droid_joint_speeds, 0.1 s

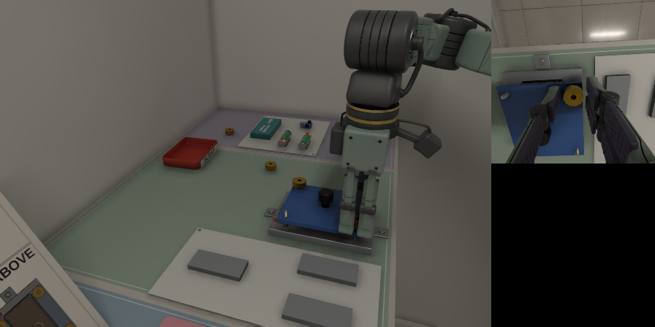R joints 52 94 -79 119 -80 98 -97, 635 61 879, 0 0 -100, 23 97 0, 33. Torso joints 618. Camera 709 532 1204, 17 -87 -46, -98 -18 -3

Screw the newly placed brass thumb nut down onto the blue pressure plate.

[-0.01, -0.03, 0.00, -0.01, -0.02, 0.02, -2.14, 0.73, 0.000]
